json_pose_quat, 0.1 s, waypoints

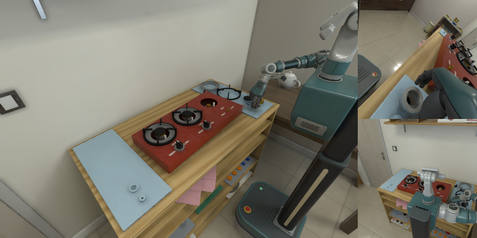R 344 -170 912, 1 1 -100, -7 100 1, 67, tips 15 6 124, 23 88 126, 6 88 125, -10 40 66, -22 39 60. Base. Camera 15 862 1558, 57 -55 -61, -72 -69 -4
{"arm": {"position": [0.344, -0.170, 0.912], "rotation": [0.003, -0.036, 0.999, 0.004], "gripper": 0.067, "thumb": [0.015, 0.006, 0.124], "index": [0.023, 0.088, 0.126], "middle": [0.006, 0.088, 0.125], "ring": [-0.010, 0.040, 0.066], "little": [-0.022, 0.039, 0.060]}, "base": [0.000, 0.000, 0.000]}

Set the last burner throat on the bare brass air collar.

{"arm": {"position": [0.344, -0.170, 0.907], "rotation": [0.005, -0.036, 0.999, 0.003], "gripper": 0.068, "little": [-0.021, 0.039, 0.060]}}
